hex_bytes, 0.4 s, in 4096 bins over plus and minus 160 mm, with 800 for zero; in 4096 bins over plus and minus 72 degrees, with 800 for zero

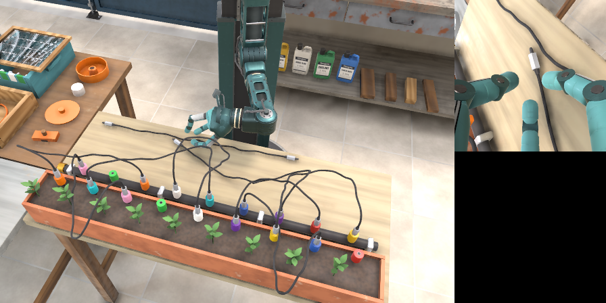R -106 917 812, -75 65 12, 64 76 -11, 29, tips 0 -23 153, 20 12 153, -20 11 153. Base. Camera 982, 0 78 63, 100 0 0

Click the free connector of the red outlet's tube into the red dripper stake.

7D77F9A2B800800800CD0800800800800800800800800800800800800
